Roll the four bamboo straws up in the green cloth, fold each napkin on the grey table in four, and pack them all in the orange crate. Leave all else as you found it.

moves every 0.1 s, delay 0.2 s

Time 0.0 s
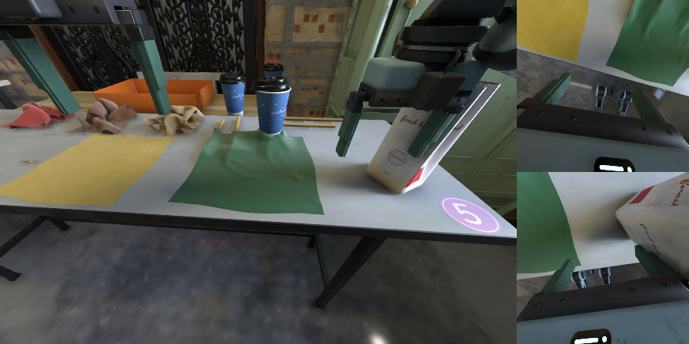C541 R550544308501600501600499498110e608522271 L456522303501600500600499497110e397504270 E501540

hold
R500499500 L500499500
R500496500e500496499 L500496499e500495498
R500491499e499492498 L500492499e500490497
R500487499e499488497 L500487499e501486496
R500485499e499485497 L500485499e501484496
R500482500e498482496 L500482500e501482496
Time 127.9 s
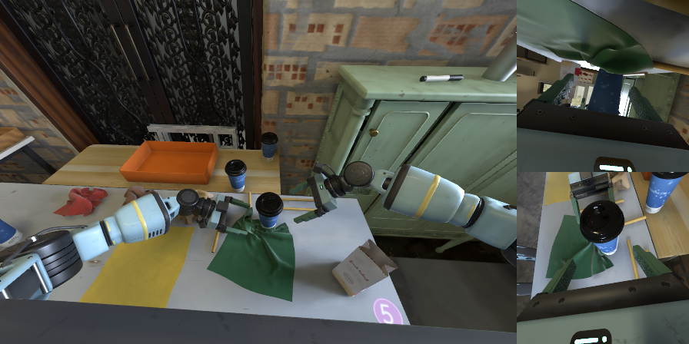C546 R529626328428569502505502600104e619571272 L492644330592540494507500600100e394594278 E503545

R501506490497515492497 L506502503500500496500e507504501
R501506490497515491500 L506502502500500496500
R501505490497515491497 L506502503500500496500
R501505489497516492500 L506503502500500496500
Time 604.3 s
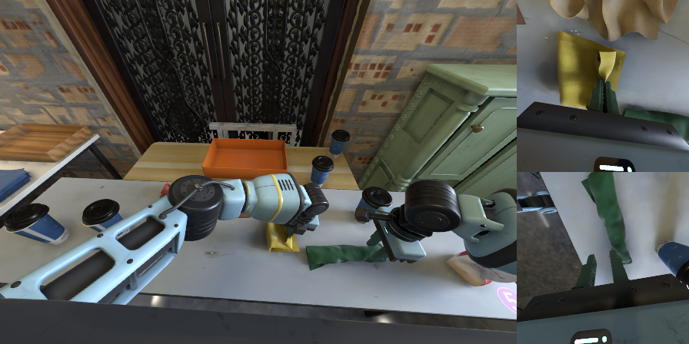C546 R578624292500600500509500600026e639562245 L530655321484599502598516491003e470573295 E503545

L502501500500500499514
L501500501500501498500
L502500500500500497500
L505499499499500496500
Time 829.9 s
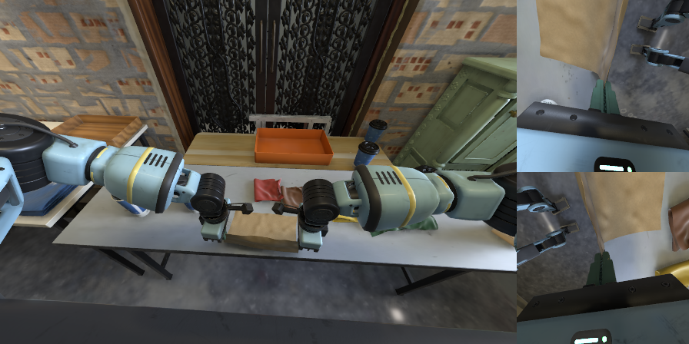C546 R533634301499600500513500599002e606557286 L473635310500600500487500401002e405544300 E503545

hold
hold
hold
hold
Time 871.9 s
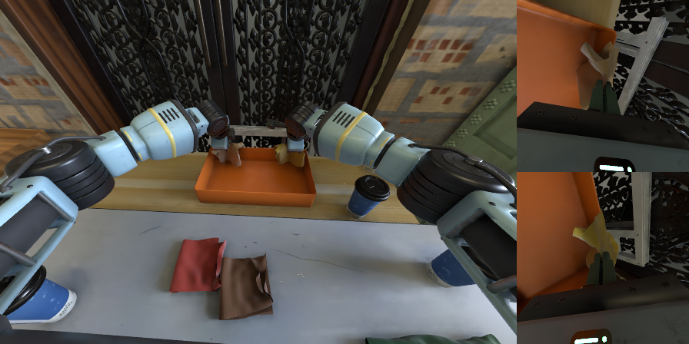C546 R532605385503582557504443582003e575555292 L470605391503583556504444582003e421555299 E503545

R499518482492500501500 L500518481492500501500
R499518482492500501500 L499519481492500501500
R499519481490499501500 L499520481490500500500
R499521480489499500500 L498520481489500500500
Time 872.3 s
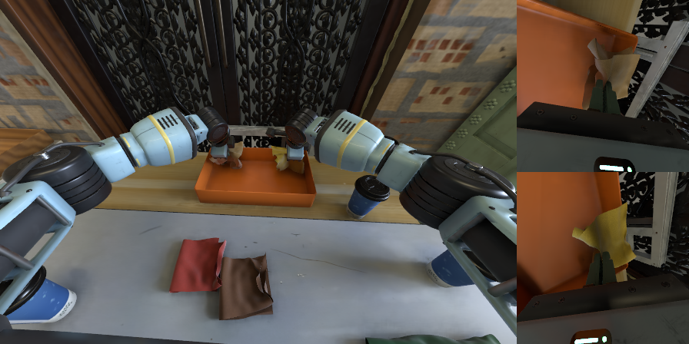C546 R531612378503588548505452587002e577558291 L470612383502588548505452588003e419557298 E503545

R499521481488500500500 L499521481488500501500
R498520481488500501500 L499521481488500501500e505504500
R499517484490500501500 L500517484490500501500
R500515487492500500500 L499514487492499500500
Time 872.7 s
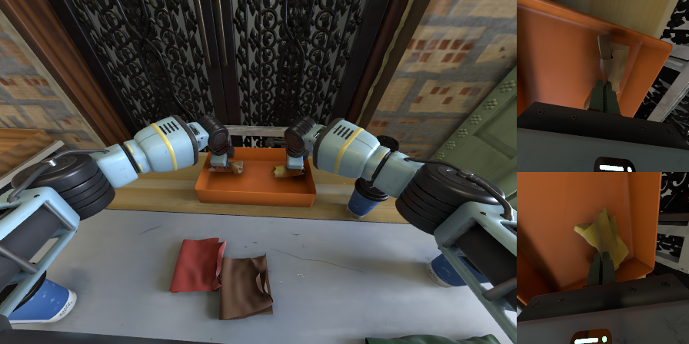C546 R531621370502594533504467594002e577561290 L469621375502595533505467594003e419561298 E503545

R499514488492500500500 L500514488492500500500
R499512489492500500500 L499513489492500500500
R499513488492500500500 L499512489492500501500
R500512489493500500500 L499511489493500501500
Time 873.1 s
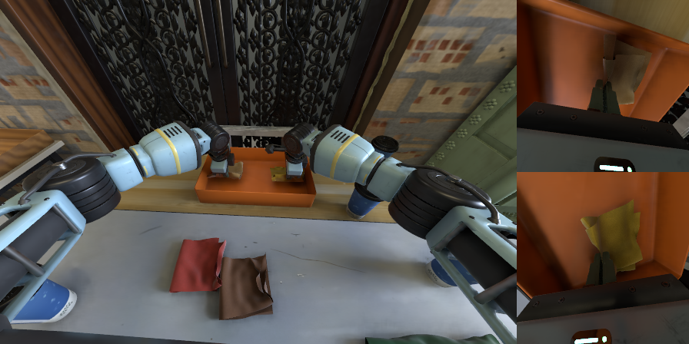C546 R531628364501598521505479598002e575564290 L469627369501598520505480598003e421563298 E503545

R500508493495500501500 L500508493
L500503498498500500500
L500500500
L500499500500500500500
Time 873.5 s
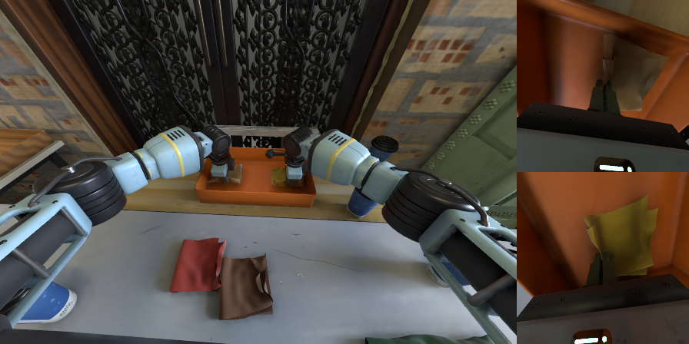C546 R531632360501599512505488599002e573566290 L469631365501599513505487599003e423565297 E503545

L500500500
hold
hold
R500505500496500500500 L500505499496500500500
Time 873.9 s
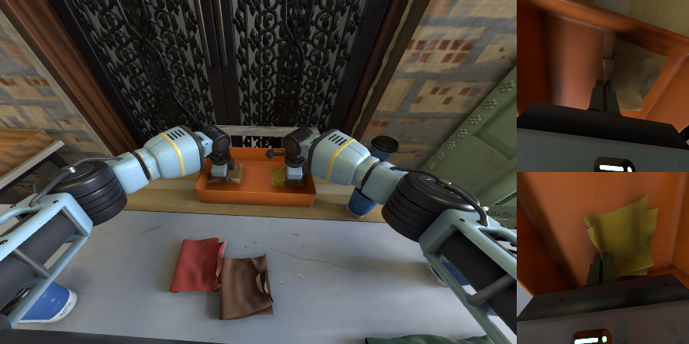C546 R530632360500599512505488599002e573566290 L469631366501599512505488599003e423565298 E503545

R500509499493500500514 L500509498493500500505
R499507497494500500506 L500507497494500501500
R500502496496500500505 L500502496496500501510
R500500495 L500499495
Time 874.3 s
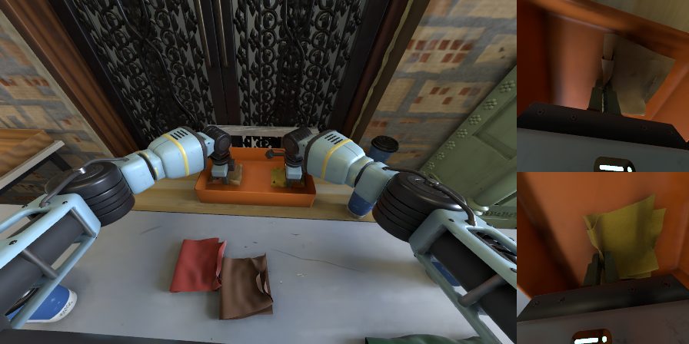C546 R530634360500600506505494600016e568567290 L469634365501600506505494600007e426566298 E503545

R500499495498500500508 L500499496498500500507
R500500495498500500500 L499500496497500500500
R500500496498500500500 L500500496
L500500497499500500500
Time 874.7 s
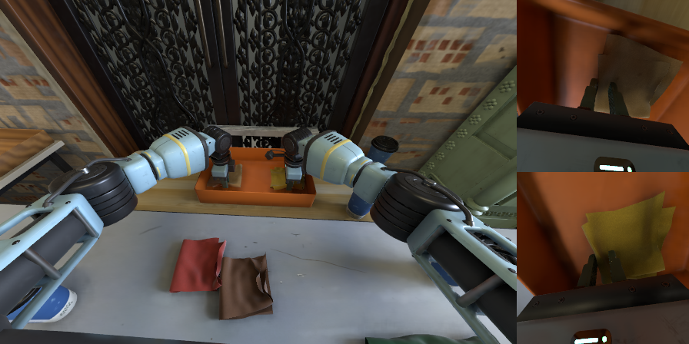C546 R530634358500600502505498600022e567567290 L469634363500600502505498600022e427566298 E503545

R500500499499500500500
hold
hold
R500497497499500500500 L500497497498500500500
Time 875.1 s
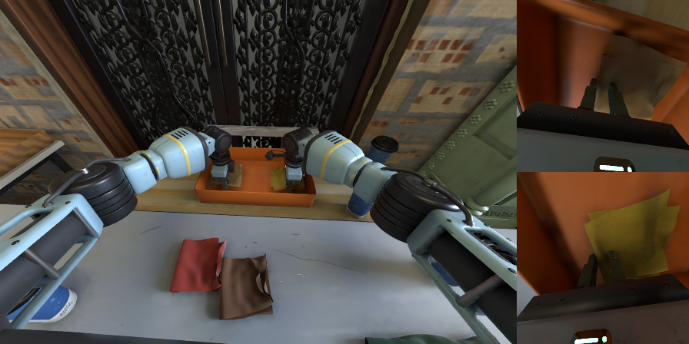C546 R530634357500600500505500600022e567567290 L469634362500600500505500600022e427566298 E503545

R499494493497500500500 L500494493497500500500
R499493492496500500500 L500493492497500500500
R499491492497500500500e506493501 L499491492497500500500
R500478495498500501500 L499478494
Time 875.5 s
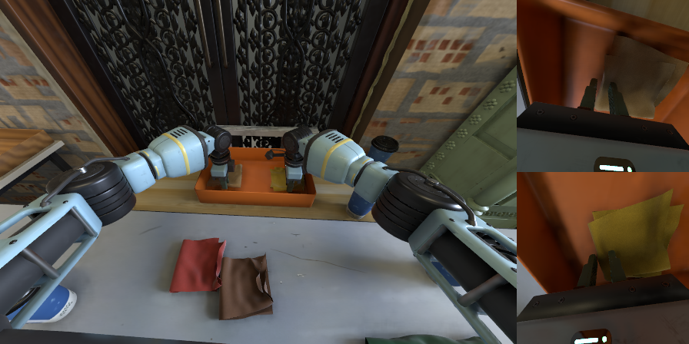C546 R530633355500600497505503600022e568567290 L469632360500600497505503600022e427566298 E503545

R501463496 L500464496e490480503
R500457496501500500500 L500458497
R500458496502500499508 L499458496501499500508
R499459495502500500500 L500459495502499500500
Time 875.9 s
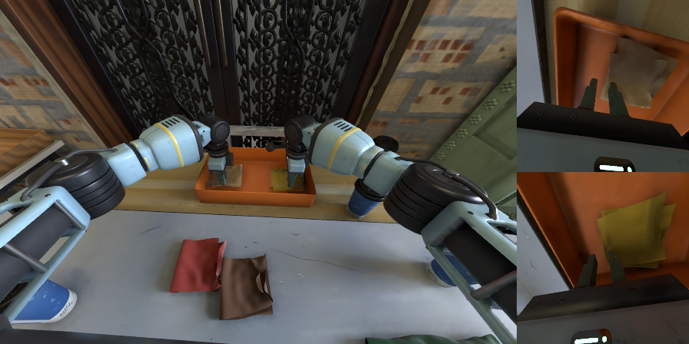C546 R530624353499600495505505600022e572562291 L469623358500600496505504600022e423561298 E503545

R499459495502500500500 L500459496502500500500
R500459495502500500500 L500459496502500500500
R500462496e507479500 L499462496502500500500e492480499
R500476497 L500476497
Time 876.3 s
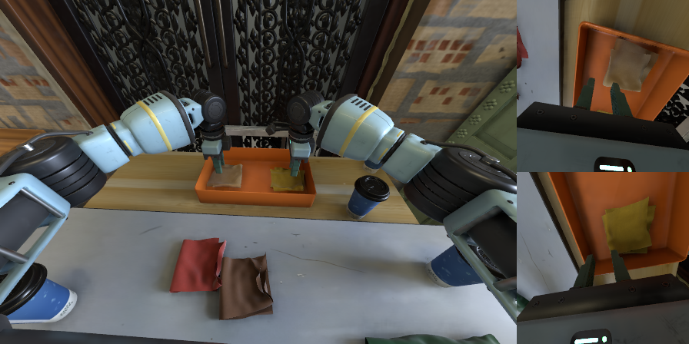C546 R530606351500600499505501600030e578554291 L469605356500600498505502600030e418553299 E503545

R500492499500500500500
hold
hold
R500500500
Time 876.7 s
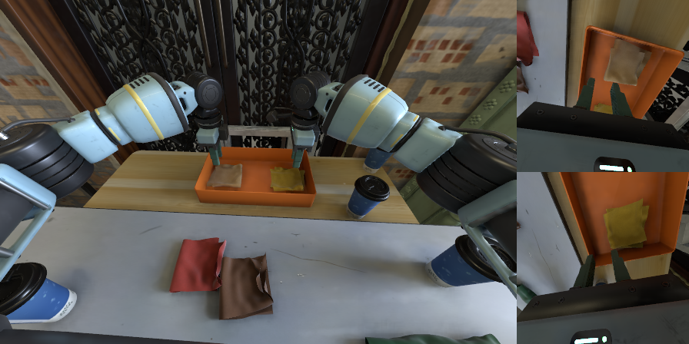C546 R530595350500600500505500600030e580548291 L468594355500600500505500600030e416547298 E503545

hold
L500500500 B500502500
B500509500
B500517500
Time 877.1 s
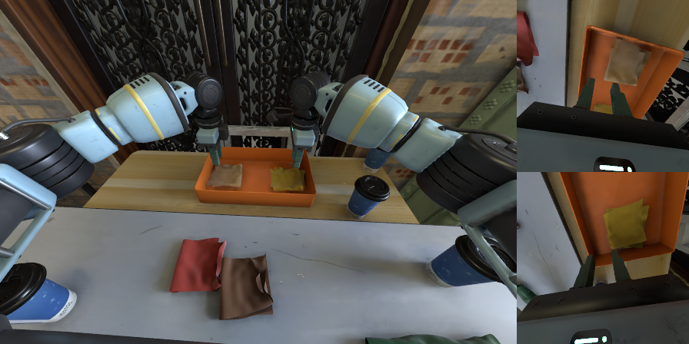C546 R530595350500600500505500600030e580548291 L468594355500600500505500600030e416547298 E503545

B500524500
B501527500
B501525500
B500520500
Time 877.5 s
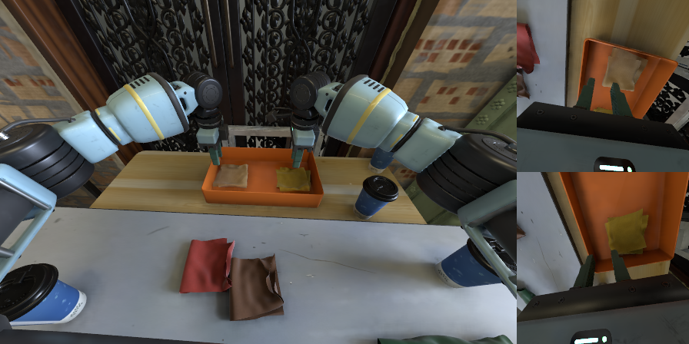C546 R530595350500600500505500600030e579548291 L468594355500600500505500600030e416547298 E503545

B500512500
hold
hold
hold
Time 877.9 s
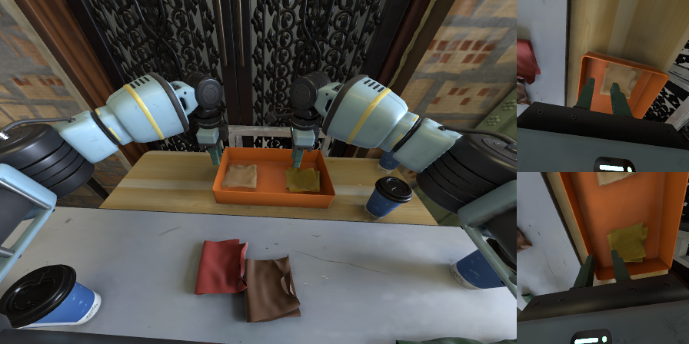C546 R530595350500600500505500600030e580548291 L469594355500600500505500600030e417547299 E503545

hold
hold
hold
hold
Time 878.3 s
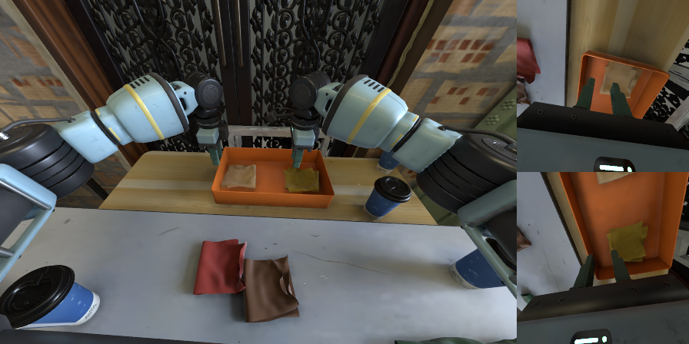C546 R530595350500600500505500600030e580548291 L468594355500600500505500600030e416547298 E503545

R500501488500507500500 L499502487500508500500
R499501476500515500500 L498503475500515500500
R498501471500518500500 L498503469500518500500
R498501471500518500503 L499503469499519500504
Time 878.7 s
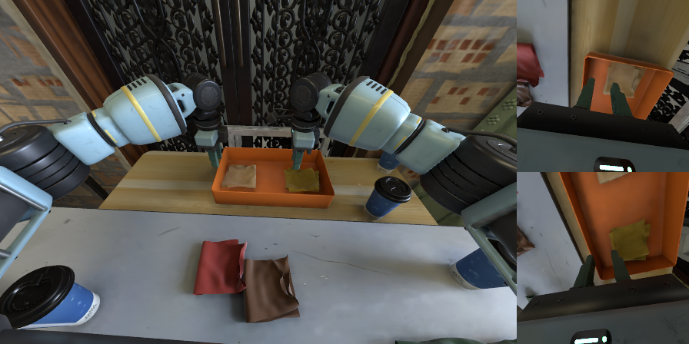C546 R530595346500600500512500599030e581549291 L468595351500600500513500599030e414548298 E503545

R499502471499518500500 L498505470499519500500
R499502471499518500500 L498504470499518500500
R498502472499518500500 L498504470499518500500e484500493
R498502472499518500500e512502495 L498504470500518500500
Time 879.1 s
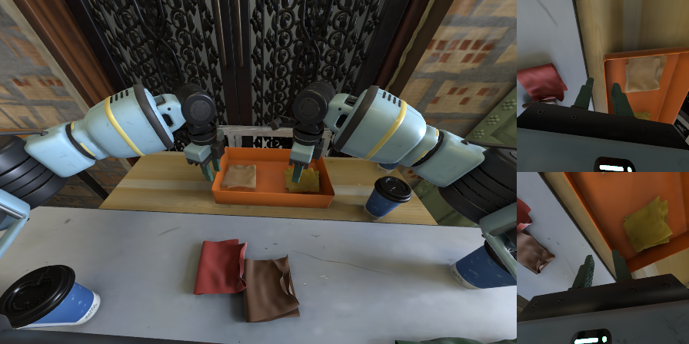C546 R529596334500600501539500592033e590552288 L467596338500600500540500592034e405550295 E503545

R498502471499518500500 L498504470500518500500
R498502471499518500504 L498504470499518500503
R499503471499518500500 L498504470499519500500
R498501472500518500500 L498503470499519500500
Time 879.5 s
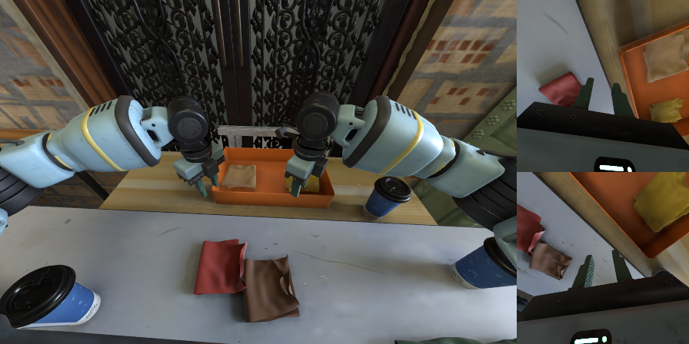C546 R528597321500600500562500578033e595554286 L466598325500600501563500578034e398551291 E503545

R498501472500518499500 L498503470499518500500
R498502471499518499500 L498503470499518500500
R498502471499518500500e507498497 L498504471500518500500
R498502472500518500505e507489498 L498504471500518500505
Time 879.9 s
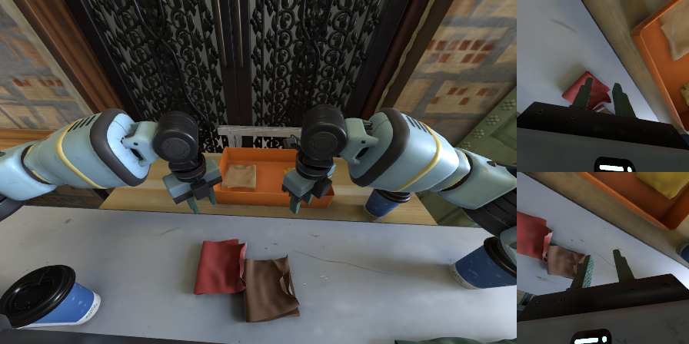C546 R527597309500600501581499559037e599556284 L465600312500600500582500557037e393552288 E503545

R498501472500518500500e507491498 L498504470499518500500
R498502471499518500500e505498498 L498503470499518500500
R499502472499518500500 L498503470499518500500
R499502474499516500500 L498503472500517500500
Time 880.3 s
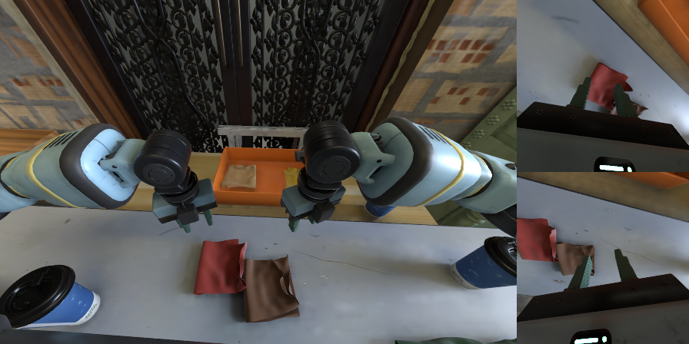C546 R526598296500600501594500535042e602554283 L464601300500600500595500532042e389553286 E503545

R499501483500510500500 L498503483500511500500
R499500494500504500500 L500501494
hold
hold
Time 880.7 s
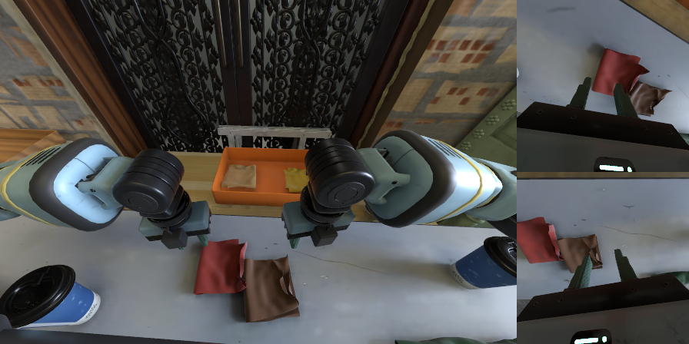C546 R526599287500600500599500517042e602555283 L463602291500600501599500513042e387554284 E503545

hold
hold
L500517496500502498500e496506496
L501534493500505497500
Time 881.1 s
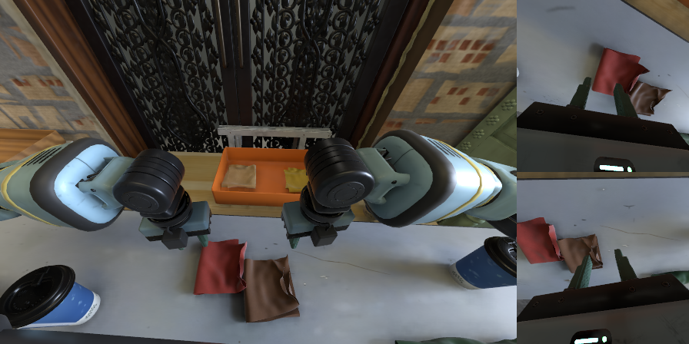C546 R526599287500600500599500516042e602555283 L463602290500600500599500513042e387554284 E503545

L500540491500506496500
L500536491500506496500
L501523494500504497500
L501508498
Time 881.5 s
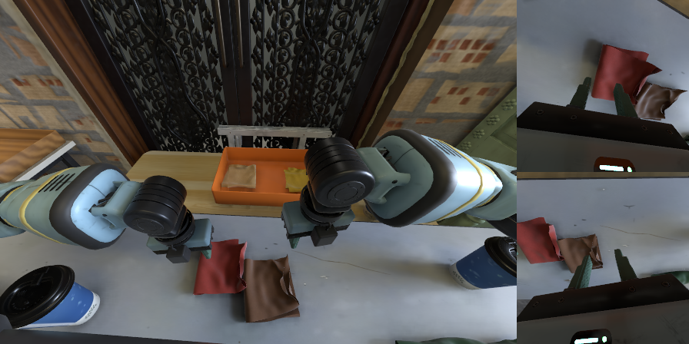C546 R526598287500600500599500516042e602554282 L464616287504600500600496506042e385560281 E503545

hold
hold
L500510500
L500520500
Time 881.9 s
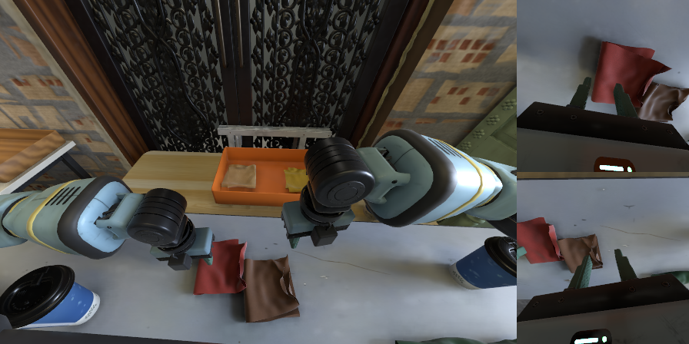C546 R526598287500600500599500516042e602554283 L464620286506600500600494504042e383563279 E503545

L500524500
L500521500
L500513500
hold
